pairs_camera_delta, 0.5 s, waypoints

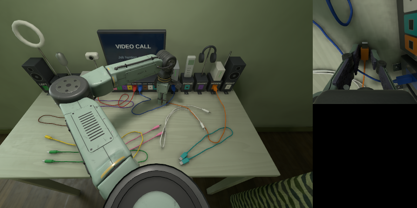R 37 -24 745, -1 65 76, 29 -73 62, 26. Base. Head 0 50. Camera 572, 0 -65 -76

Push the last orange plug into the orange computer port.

position x=+10 y=+3 z=-3 rotation rx=+0.8 ry=-1.6 rz=+1.4 grip=-26 | base forward=+0 left=+0 turn_left=+0.0
